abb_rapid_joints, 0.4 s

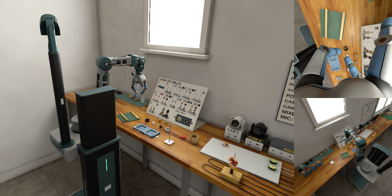R joints 91 14 -2 100 -19 79 58, 18 -489 1098, 5 -6 -100, -81 -59 0, 20, tips 0 -19 157, 124 0 138, 0 19 157, -124 0 138. Torso joints 586. Base. Camera -1061 501 1558, 67 -67 -33, -70 -71 2
MoveAbsJ [90.9,13.6,-2.3,100.0,-19.5,78.8,58.4], vmax, fine, tool0;
g_MoveTo 19.5;
Set_thumb [0.0,-19.3,157.3];
Set_index [123.5,0.0,138.4];
Set_middle [0.0,19.2,157.3];
Set_ring [-124.0,0.0,138.0];
Set_torso [585.7];
Set_base [0.0,0.0,0.0];

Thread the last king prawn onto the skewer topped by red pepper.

MoveAbsJ [90.7,13.5,-2.3,99.9,-19.3,78.8,58.4], vmax, fine, tool0;
g_MoveTo 19.6;
Set_index [123.6,0.0,138.2];
Set_middle [0.0,19.3,157.3];
Set_ring [-123.7,0.0,138.3];
Set_base [-130.4,0.2,-0.2];
